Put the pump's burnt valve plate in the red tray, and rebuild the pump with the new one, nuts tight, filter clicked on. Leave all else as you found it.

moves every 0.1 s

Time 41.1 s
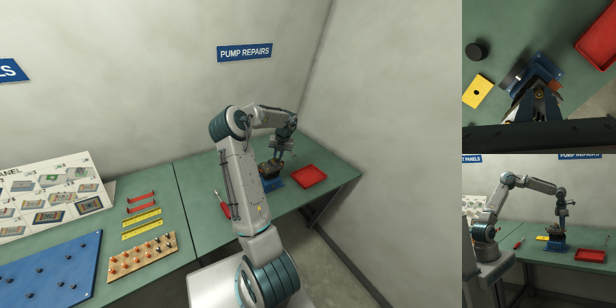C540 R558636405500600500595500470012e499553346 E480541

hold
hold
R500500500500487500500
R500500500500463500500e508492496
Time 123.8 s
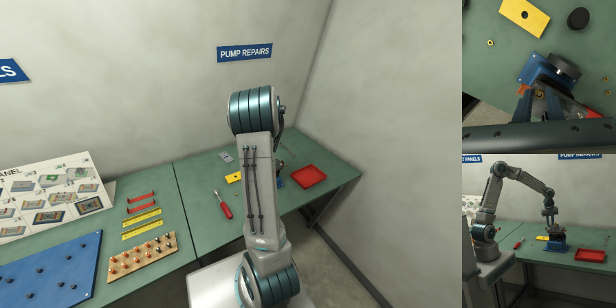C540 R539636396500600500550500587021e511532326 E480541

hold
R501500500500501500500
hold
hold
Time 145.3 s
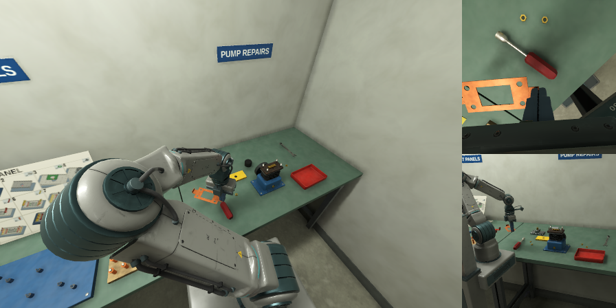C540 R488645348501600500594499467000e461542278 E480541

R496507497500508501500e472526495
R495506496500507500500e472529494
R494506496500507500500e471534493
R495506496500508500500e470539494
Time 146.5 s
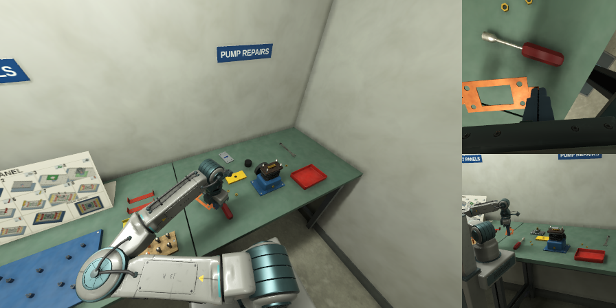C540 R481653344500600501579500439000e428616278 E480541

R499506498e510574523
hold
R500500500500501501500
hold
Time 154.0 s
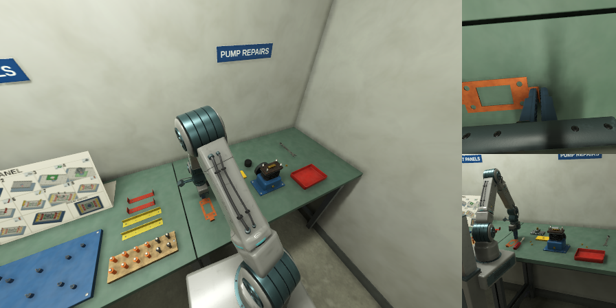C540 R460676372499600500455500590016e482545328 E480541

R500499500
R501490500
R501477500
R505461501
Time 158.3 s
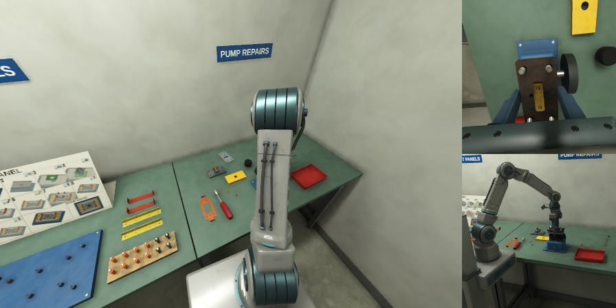C540 R551639396500600500456500590058e524533328 E480541

R513465502
R531474507
R547487510500499500500
R558497511
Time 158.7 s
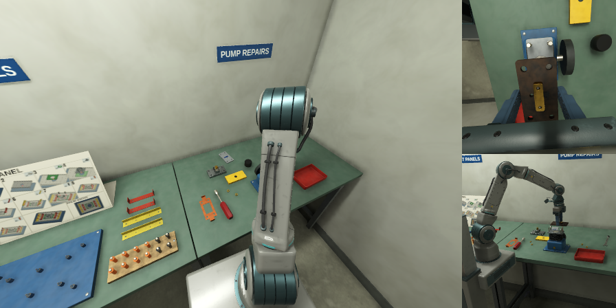C540 R562628399500600500456500590058e528533328 E480541

R562503511
R563507511
R562512512500499500500
R560519512
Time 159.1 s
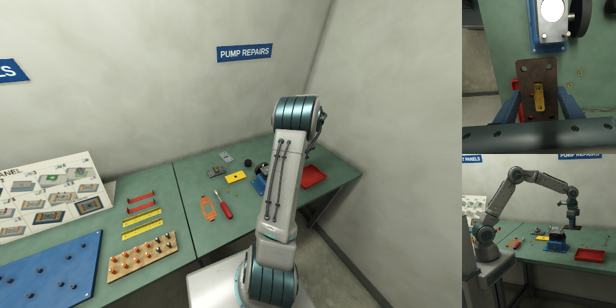C540 R587631404500600500455500589058e540542337 E480541

R557525511501499500500
R550534509
R543542508
R532550506500499500500
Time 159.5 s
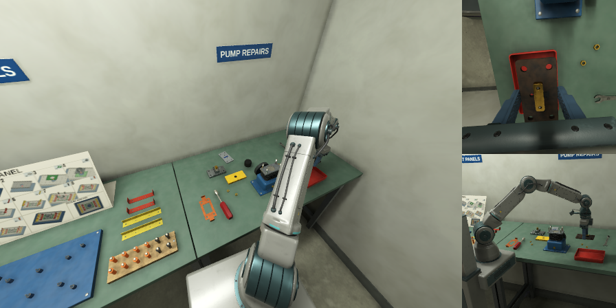C540 R608645408499600500454500589058e554556346 E480541

R522552504
R510546502
R503535501
R499518500
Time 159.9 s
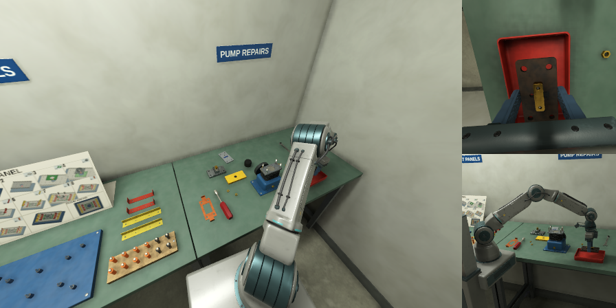C540 R614664410499600500453500588058e561568351 E480541

R499506499
hold
R499498500
hold
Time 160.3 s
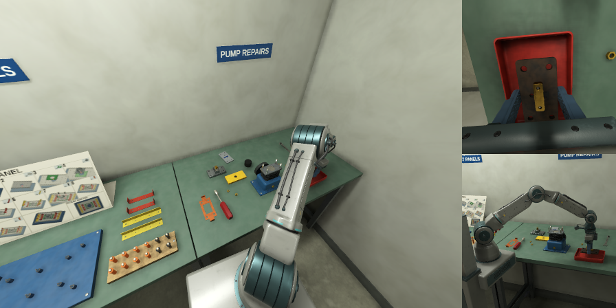C540 R614666409499600500453500588058e561568352 E480541

hold
hold
R499498500
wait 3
R500509498500501499500
R499520497
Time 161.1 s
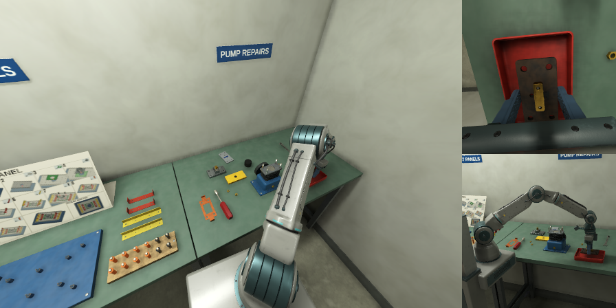C540 R614668409500600500454500589058e561568352 E480541

R499525498500501500500
R499520499
R500510500
hold
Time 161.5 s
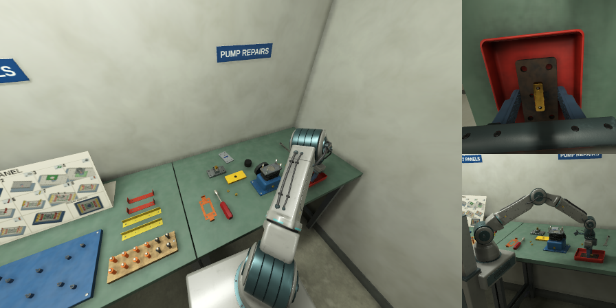C540 R614675409500600500454500589058e562573354 E480541

hold
hold
R500499500
R500500500
R500501500
hold
R500502499
hold
hold
R500499500
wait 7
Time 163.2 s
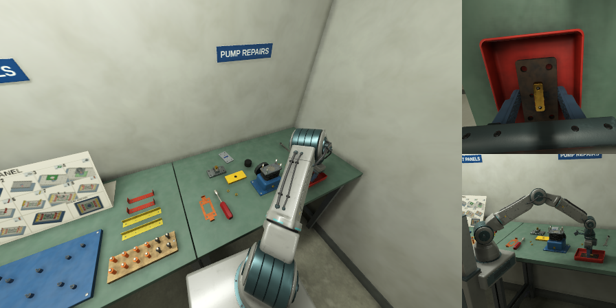C540 R614675409500600500455500589058e562573354 E480541

R500500500500500500510
hold
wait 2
R500499500
R499496500
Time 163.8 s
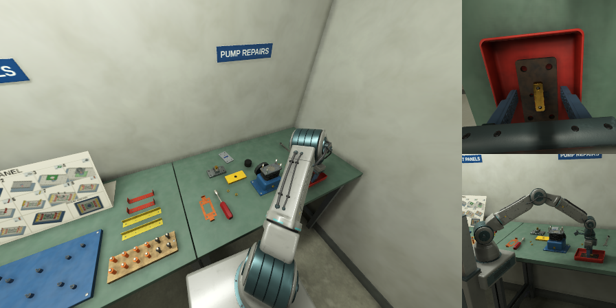C540 R614675409500600500455500589068e562573354 E480541

R499493501
R499494501
hold
hold
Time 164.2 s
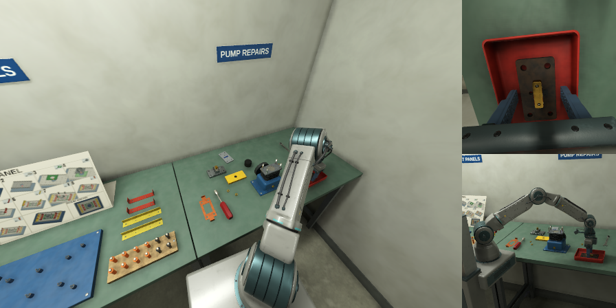C540 R613673410500600500455500589068e561572354 E480541

hold
hold
hold
R501501500
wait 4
R500499500500499500500
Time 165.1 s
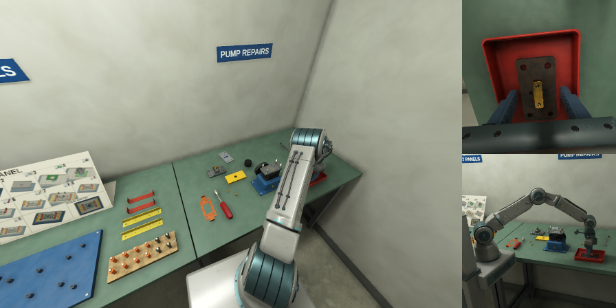C540 R614674410500600500454500589068e562572354 E480541

hold
hold
hold
R500499500500500500460
R500499500500500500460
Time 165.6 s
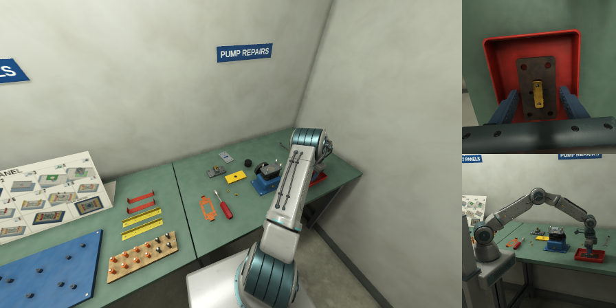C540 R614673410500600500454500589050e562572354 E480541

R500500500500500500460
R500500500500500500466
hold
hold
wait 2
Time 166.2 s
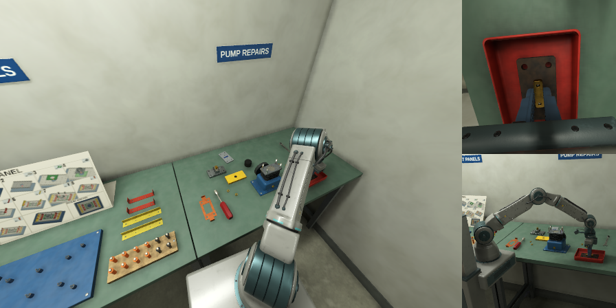C540 R614673410500600500454500589013e562572354 E480541

R499488500500498500500
R497474501500494500500
R488460504500485500500
R476455508500474500500
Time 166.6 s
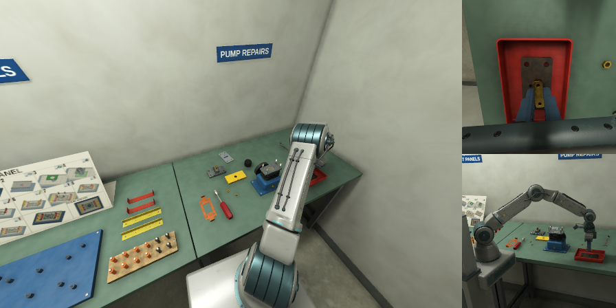C540 R611662411500600500442500581013e560567351 E480541

R462459514500465500500
R453468517500460500500
R447478519499457501500
R445483520499454501500
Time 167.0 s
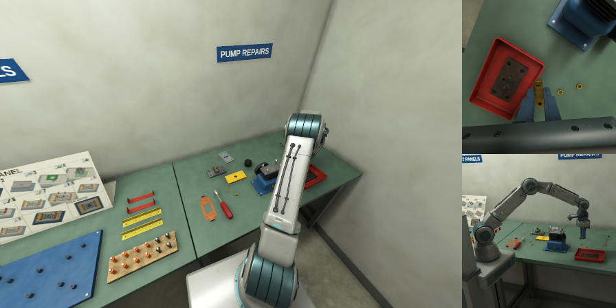C540 R592650417500600500407500537013e552557348 E480541

R444487521500453500500
R443490521500454500500
R443493521500456500500
R443495521500459501500
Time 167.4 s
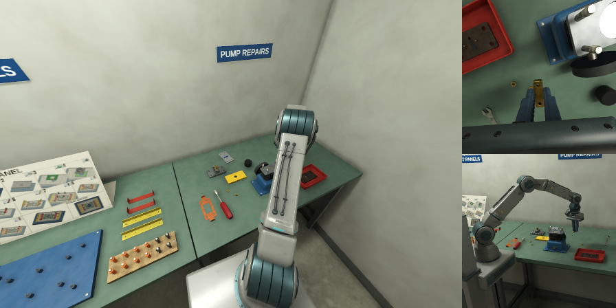C540 R568646425500600500403500474013e545553348 E480541

R443497521500463501500
R442498521500469500500
R442500521500481500500
R442501521
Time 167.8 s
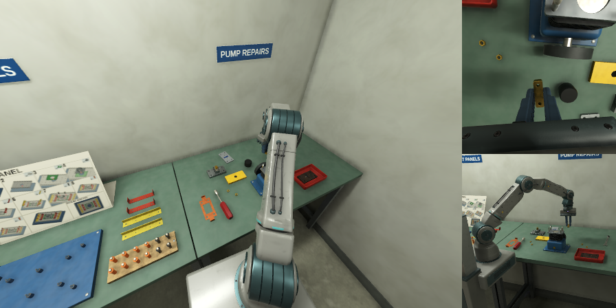C540 R545646433500600500419500441013e537555351 E480541

R443502521
R443503521
R443505521
R443507521
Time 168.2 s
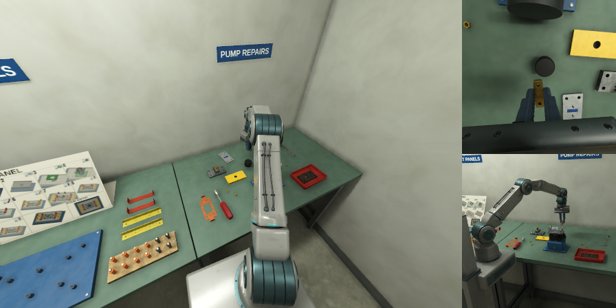C540 R522647441500600500419500442013e526561357 E480541

R443509521
R444513520
R446518520
R449524519
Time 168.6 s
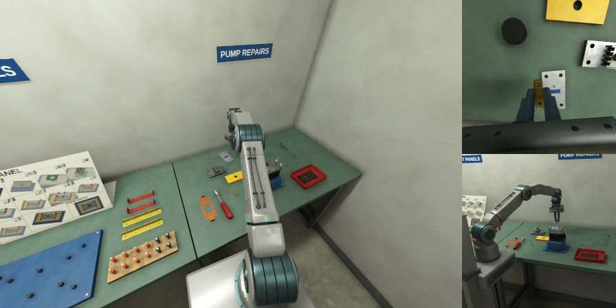C540 R499653449500600500419500442013e514574363 E480541

R457532516
R467536512
R481534507
R492527503
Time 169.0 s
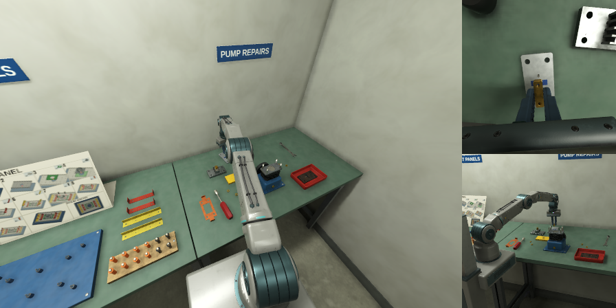C540 R487667453500600500419500442013e507592368 E480541

R498515501
R500505500
hold
hold
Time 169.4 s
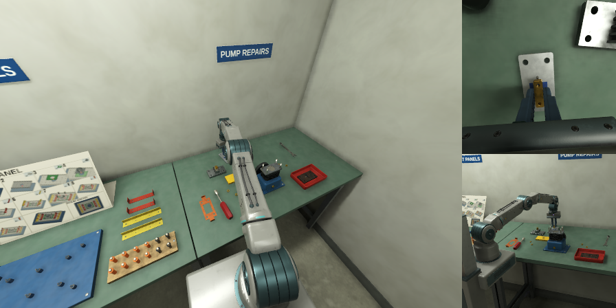C540 R487669453500600500419500442013e506594369 E480541

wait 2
R501501499
R501504498
R501505497
R501505498
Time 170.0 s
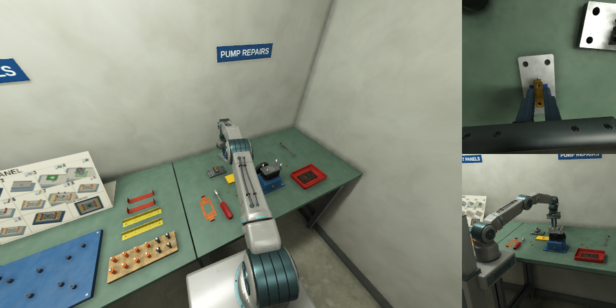C540 R487671452500600500419500442013e506593369 E480541

R501504500
R500505500
R500505500
R500504500
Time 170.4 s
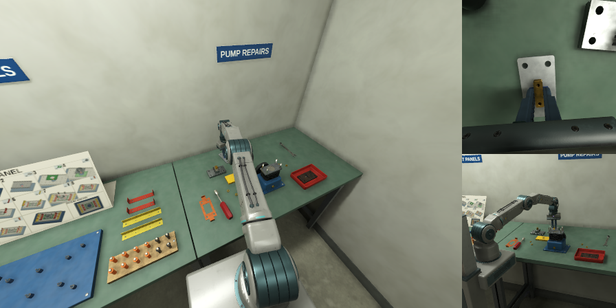C540 R488673452500600500419500442013e506594369 E480541

R500505500
R500505500
R500504500
hold
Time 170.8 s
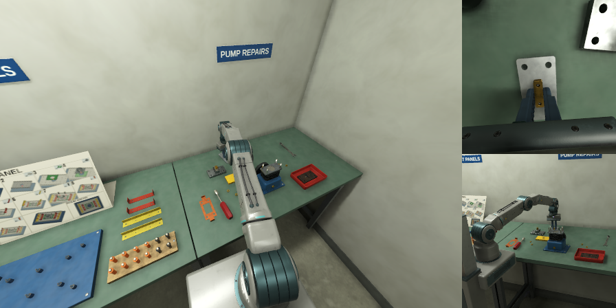C540 R488674452500600500419500442013e506595369 E480541

hold
R500501500500501500540
R500501500500501500540
R500501500500500500540
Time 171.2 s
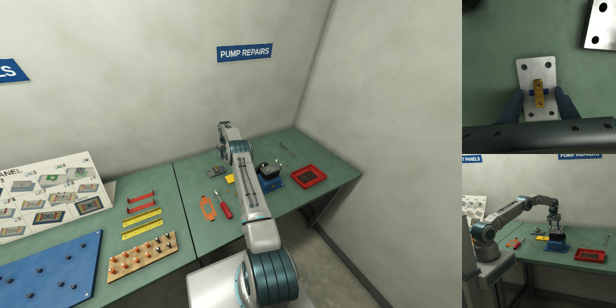C540 R488675452500600500418500443053e506595369 E480541

R500500499500500500523
hold
hold
R500501500
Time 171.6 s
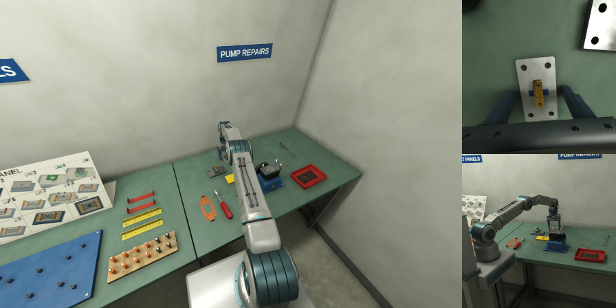C540 R488675452500600500418500443076e506595369 E480541

R500504500500499500500
R501505499
hold
R500501500
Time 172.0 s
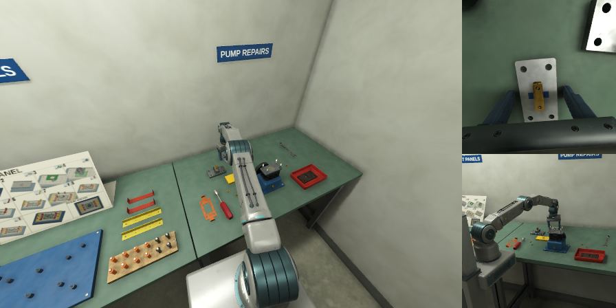C540 R488676452500600500419500442076e506595369 E480541

hold
hold
R500499500500500500460
R500499500500500500460
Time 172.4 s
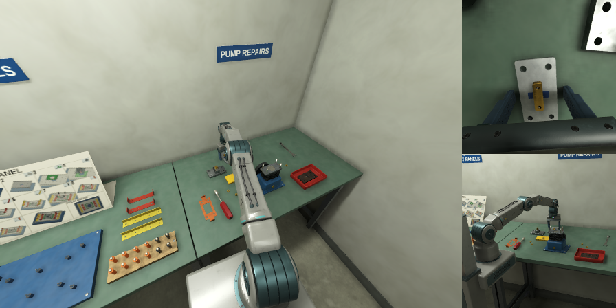C540 R488676452500600500419500442068e506595369 E480541

R500500500500500500460
R500500500500500500490
R500500500500500500490
R500500500500500500490
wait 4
R501488500
R501474499
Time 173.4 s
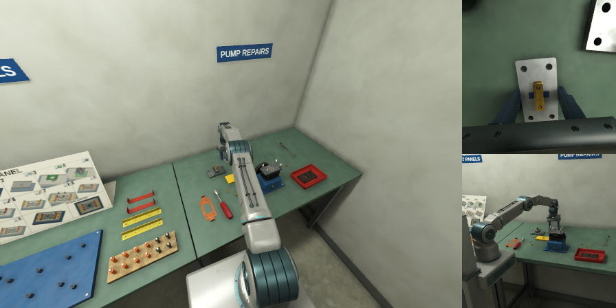C540 R488675452500600500419500442058e506595369 E480541

R503456497
R507446493
R513443489
R519445484500497500500
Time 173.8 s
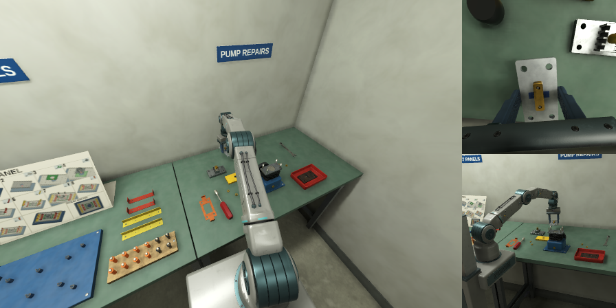C540 R491656450500600500419500442058e508580365 E480541

R525450477500486500500
R530455473500474500500
R534463468499463500500
R537469466499456500500
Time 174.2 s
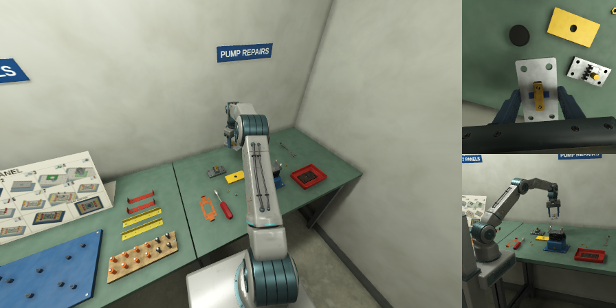C540 R502639440500600500441500419058e517559355 E480541

R539475464499451500500
R541478463500450500500
R542483462500452500500
R542486461500455500500
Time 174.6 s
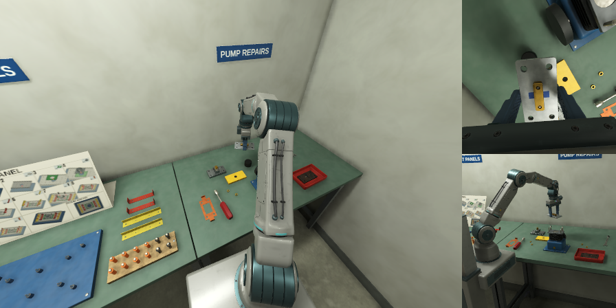C540 R518631425500600500505500400058e530544342 E480541

R543490461499463500500
R543492460499473500500
R544495460500485500500
R543497461500494500500
